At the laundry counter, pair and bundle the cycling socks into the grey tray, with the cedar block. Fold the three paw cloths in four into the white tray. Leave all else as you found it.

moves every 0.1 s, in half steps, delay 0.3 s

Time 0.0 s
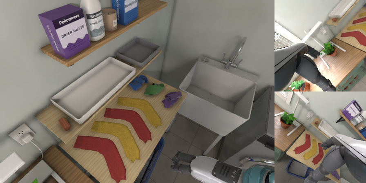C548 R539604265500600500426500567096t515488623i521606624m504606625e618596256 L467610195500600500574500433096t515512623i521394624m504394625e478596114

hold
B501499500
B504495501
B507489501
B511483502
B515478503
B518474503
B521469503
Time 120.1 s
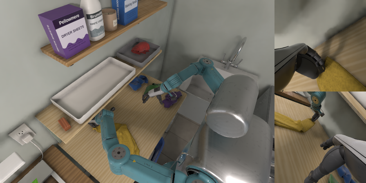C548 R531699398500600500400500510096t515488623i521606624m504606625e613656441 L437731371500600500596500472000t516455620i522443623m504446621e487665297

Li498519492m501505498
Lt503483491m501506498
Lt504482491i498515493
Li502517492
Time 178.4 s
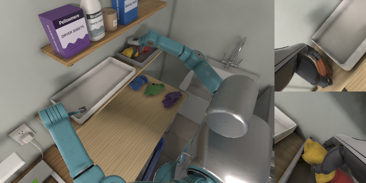C548 R491648464479596518427472562034t515521625i521570625m504569625e587634428 L424652330500600500571500429066t515494625i521413626m504413625e485628262

Ri500498500 Lt500494500i500504500m500501500
Rm500498500 Lt501488499i500508499m500503499
Rt500502500 Lt501484498i500510499m500505499
Ri500498500 Lt501486498
Rt500503499 Lt501484498i500512499m500507499
Rm500498499
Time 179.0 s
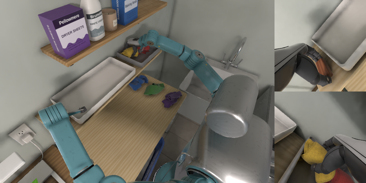C548 R491648464479596518427472562031t515522625i521568626m504568626e587634428 L424652330500600500571500429057t515489625i521418625m504417625e485628262

Ri500498499
Rm500498500
hold
Ri500499500
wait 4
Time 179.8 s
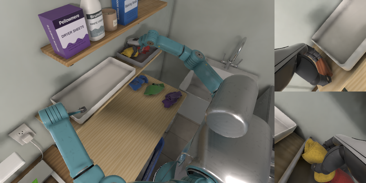C548 R491648464479596518427472562028t516523624i521567625m504566626e587634428 L424652330500600500571500429055t515489624i522419625m504418625e485628262

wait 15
Rt499500500i500501500m500502500
Rt499493501i500509501m500510501
Rt500485500i500519500m500518500
Rt500484500i500519500m500518500
Rt500488499m500513499
hold
Rt500498500
hold
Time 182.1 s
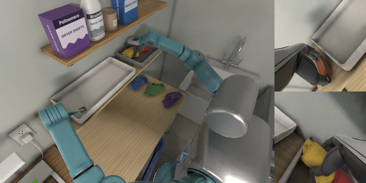C548 R491648464479596518427472562058t515510625i521583626m504582626e587634428 L424652330500600500571500429055t515489624i522419625m504418625e485628262

hold
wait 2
R500496500 L500498500
R500492500502500501500 L500492500
R501486498503500503500 L501486498502500501500
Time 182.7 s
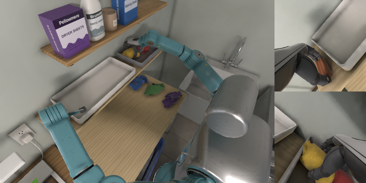C548 R491648464479596518427472562069t515505625i521588626m504588625e587634428 L424652330500600500571500429055t515489624i522419625m504418625e485628262

R503482497503500503500 L503480500503500503500
R504476498505500504500 L503474500503500503500
R504470498506500505500 L501468498503500503500
R505466497505500507500 L504464498505500504500
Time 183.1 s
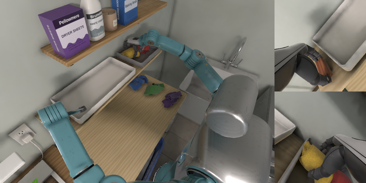C548 R491646464477596519427471562069t515505625i521588626m504588625e587633428 L424650330499600500571501429055t515489624i522419625m504418625e485628262

R507464495505500507500 L507462498505500504500e508480496
R511466491505498507500 L510464498505502504500
R519468487506498505500 L514468499505502504500
R528474482505498504500 L523472501505502504500
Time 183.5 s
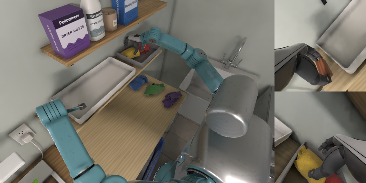C548 R492640463474594522428465560069t515505625i521588626m504589625e589631428 L424643330497600503571505430055t515489624i522419625m504418625e486626262

R535478477 L527476502506504505500
R543482471500496500500 L534482503506504505500
R550486466500494500500 L541488504506504505500
R557490464498494499500 L549490505506506505500
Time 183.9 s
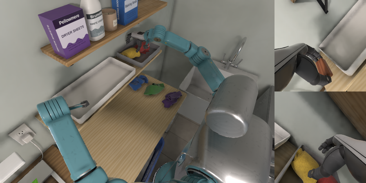C548 R496633460470592526429460558069t515505625i521588626m504589625e594629430 L428636330494600507569510429055t515489624i522419625m504418625e488623260

R560492464498496499500 L550490506506506505500
R559492461498496499500 L550490506505506504500
R559492461497494497500 L549492505505508504500
R558496463495494496500 L549492507505508504500
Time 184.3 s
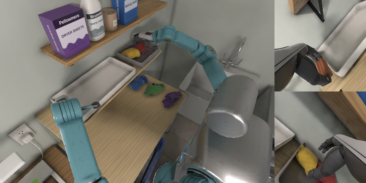C548 R507630453469592525427460555069t515505625i521588626m504589625e604629434 L437633331489599512566516427055t515489624i522419625m504418625e489623252

R555500463497496495500 L549492513506506502500e508494481
R550508466497496495500 L550494521506506502500
R547514469495496493500 L550496527505506504500
R543524471494498492500 L550498534503508503500
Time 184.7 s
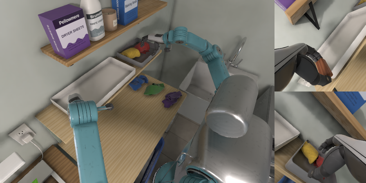C548 R520629444469592522424462553069t515505625i521588626m504589625e615629437 L448631333486598516562521424055t515489624i522419625m504419625e490624247

R539530473494498492500 L550498540503508500500
R536536473493500489500 L551500546503508500500
R534540476493500489500 L549500550502508501500
R531542476493500489500e523506501 L550500553502508501500e503480531
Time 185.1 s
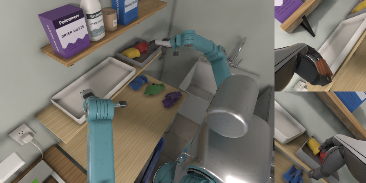C548 R530633437473594519422467553069t515505625i521588626m504589625e622630438 L459630339485597520557525422055t515489624i522419625m504419625e491622246

R531544476492500488500 L550500553502506501500e504478532
R529546478492500491500 L548500551502506501500e503480537
R525550480492498491500 L546500554503508500500e502484541
R521554484493498489500 L543500558503508500500e504484545
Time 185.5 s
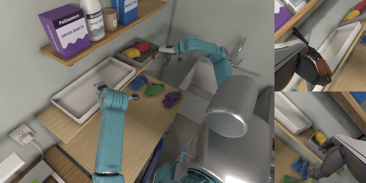C548 R538642432480597514420475554069t515505625i521588626m504589625e627633439 L470630350486596522553526419055t515489624i522419625m504419625e491619252

R516558487495498490500 L540500558500506500500
R512562489494496492500 L539500559500506500500
R511564491494496492500 L539500559502506501500
R508566494495496493500 L538500561502506501500
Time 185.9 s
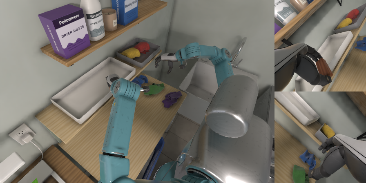C548 R543653427487599509418484554069t515505625i521588626m504589625e631636439 L479630362487596524549527417055t515489624i522419625m504419625e492616260

R506566492495496493500 L536500562500506500500
R506568492496496492500 L536500562500506500500e516486555
R505566494496496492500 L536500560500506500500e518486552
R505562494495496493500 L534498555502506501500
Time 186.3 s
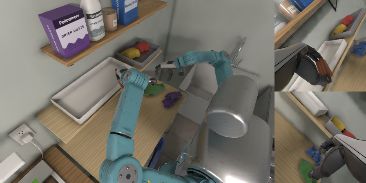C548 R545667425492600505415490552069t515505625i521588626m504589625e634641440 L488630375487596524545527415055t515489624i522419625m504419625e493613272

R505556494495496493500 L530500552503506500500
R505546497497496495500 L523500544
R505536497 L520500532500502500500
R503526497498498499500 L513498522500502500500
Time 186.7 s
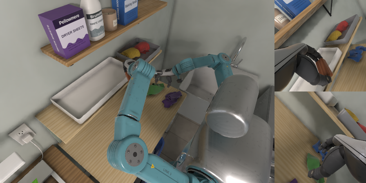C548 R547681424497600502413497550069t515505625i521588626m504589625e635645441 L495630388488596525541527413055t515489624i522419625m504419625e497610284

R501516498 L510500513
R500508500498500499500
hold
L500500500
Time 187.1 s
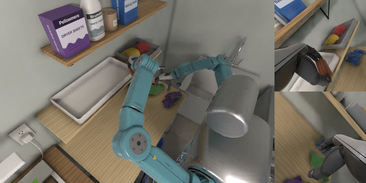C548 R548688423500600501413499548069t515505625i521588626m504589625e636648441 L499630394489596525539527412055t515489624i522419625m504419625e499610291

hold
B500499500
B499492501
B498478502
R503500503 Lt500484498i498512498m501506499 B498463503
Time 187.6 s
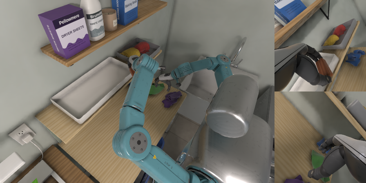C548 R548689423500600500413500549069t515505625i521588626m504589625e636649441 L499630395489596525539528412055t515489624i522419625m504419625e499610292

B497452503
B496446504
B496445505
Li500510499 B496449504
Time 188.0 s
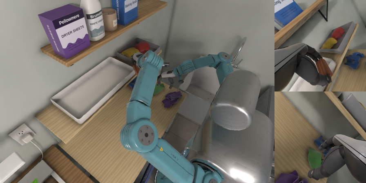C548 R554689431500600500412500548069t515505625i521588626m504589625e641649448 L506630403489596525540528413055t515489624i521419625m504419625e505610298

B497458503
B498472502
B499487501
hold
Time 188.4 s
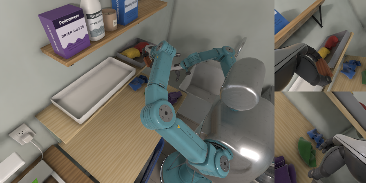C548 R568689450500600500412500547069t515505625i521588626m504589625e655649467 L520630421489596525541527413055t515489624i520420625m505419625e521610316

hold
hold
hold
hold
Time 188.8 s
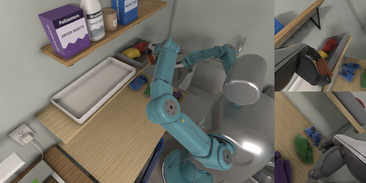C548 R571689453500600500411500547069t515505625i521588626m504589625e659649474 L523630424489596525541527413055t515489624i521420625m505419625e526610322

hold
L496500505
L492502512499500502500
L488504521499502502500
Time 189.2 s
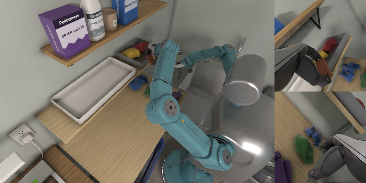C548 R571689453500600500412500547069t515505625i521588626m504589625e659649473 L523630424489596525541528413055t515489624i521420625m505419625e525610322

L481504528497502503500
L477504536497502503500
L475506542498502506500
L474506543498502506500
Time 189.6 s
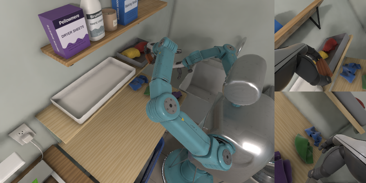C548 R571689453500600500412500547069t515505625i521588626m504589625e659649473 L521631428488596524540527413055t515489624i521420625m505419625e526611324

L472506545498502506500
L472506545499504504500
L474508543497504503500
L476508537497502503500
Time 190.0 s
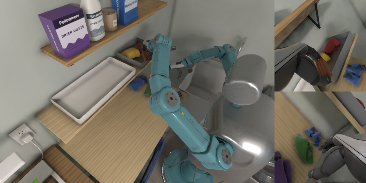C548 R571689453500600500412500547069t515505625i521588626m504589625e659649473 L515632436485596522538526411055t515489624i521420625m505419625e529614334

L480512533497502503500
L485518524497500503500
L489524517499500502500
L490524512498500499500
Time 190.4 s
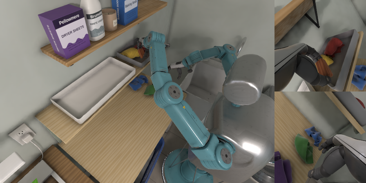C548 R571689453500600500412500547069t515505625i521588626m504589625e659649473 L510634445484597520535525410055t515489624i521420625m505419625e535619345

L492526512498500499500
L494528510497500500500
L495528509498500499500
L495526506497500497500
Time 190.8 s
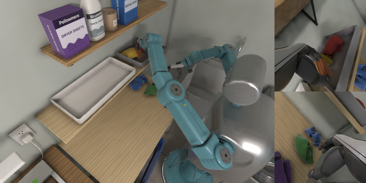C548 R571689453500600500411500547069t515505625i521588626m504589625e659649473 L507639449484597518535523409055t515489624i521420625m505419625e539622352

L495520506
L498514506
L497510503
Lt501482498i500511499m499506499
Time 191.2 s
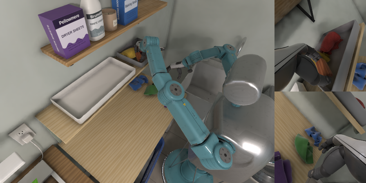C548 R571689453500600500411500547069t515505625i521588626m504589625e659649473 L506645450485598516535521409055t515489624i521420625m505419625e540626354

L500502500498500499500
hold
hold
hold
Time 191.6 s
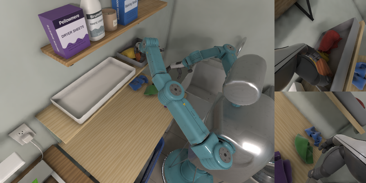C548 R571689453500600500411500547069t515505625i521588626m504589625e659649473 L506647451485598516535520409055t515489624i521420625m504419625e541627355

L498502499
L500506500
L500508500
L500508500
